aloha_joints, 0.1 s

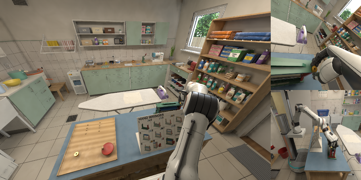R joints 43 35 76 -1 37 -23, 646 -490 204, -1 0 -100, 82 -57 -1, 19, tips 12 46 177, 40 81 177, 17 92 178, -14 60 88, -31 58 79. Torso joints 587. Base. Camera 29 135 816, 83 -18 -53, -21 -98 0
[0.746, 0.619, 1.332, -0.017, 0.646, -0.403, 0.14, 0.012, 0.046, 0.177, 0.040, 0.081, 0.177, 0.017, 0.092, 0.178, -0.014, 0.060, 0.088, -0.031, 0.058, 0.079, 0.587, 0.000, 0.000, 0.000]

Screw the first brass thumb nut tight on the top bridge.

[0.746, 0.619, 1.333, -0.018, 0.646, -0.402, 0.03, 0.018, 0.054, 0.175, 0.037, 0.079, 0.176, 0.015, 0.085, 0.176, -0.014, 0.060, 0.089, -0.031, 0.058, 0.079, 0.587, 0.000, 0.000, 0.000]
